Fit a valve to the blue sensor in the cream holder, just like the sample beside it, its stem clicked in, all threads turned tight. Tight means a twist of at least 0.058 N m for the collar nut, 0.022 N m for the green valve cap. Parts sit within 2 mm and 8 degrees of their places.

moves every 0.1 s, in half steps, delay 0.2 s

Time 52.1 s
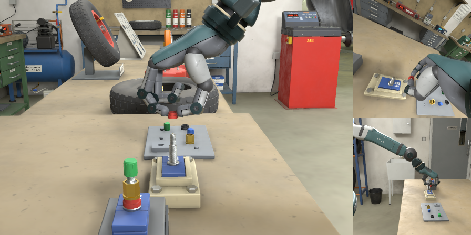C516 R497540383493597478405500531003t517532606i518558607m506543572e612460389

R500500478
R500500490
hold
hold
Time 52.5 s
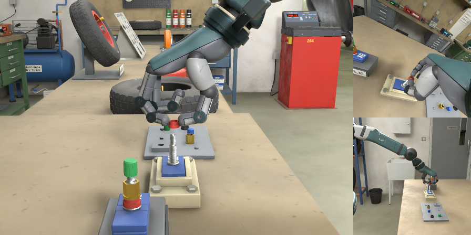C516 R498541376494597477403500526003t517532606i518558607m506543572e612460387

hold
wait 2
R498506500
R496510500
R496512500
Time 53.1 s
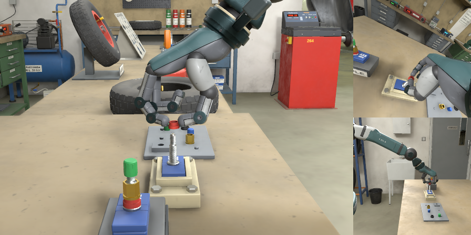C516 R498541376494597477403500526003t517532606i518558607m506543572e612460387

R500512500
R502512500
R500512500
R500512500
